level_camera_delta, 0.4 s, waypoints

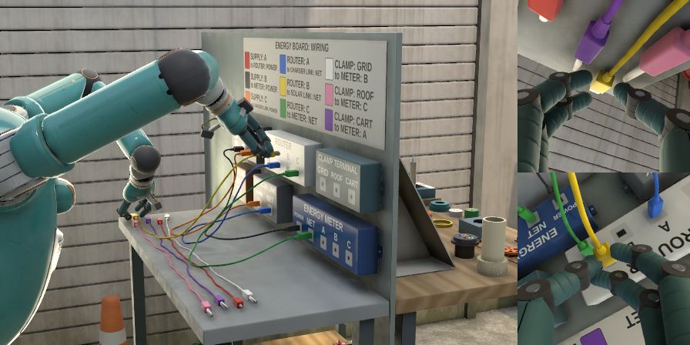R 11 264 1607, 60 70 38, -9 -41 91, 0, tips 0 -10 145, 12 13 146, -12 -7 140. L -344 489 1940, -26 74 62, -74 27 -62, 19, tips 0 18 145, 12 -18 146, -12 -18 146. Base. Camera 510, 0 19 98, 100 1 0

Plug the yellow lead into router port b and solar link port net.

R500501500500500500500t500529483i500462475m500488491 L500503500500500500498t500498501i500503500m500504500 B500500500
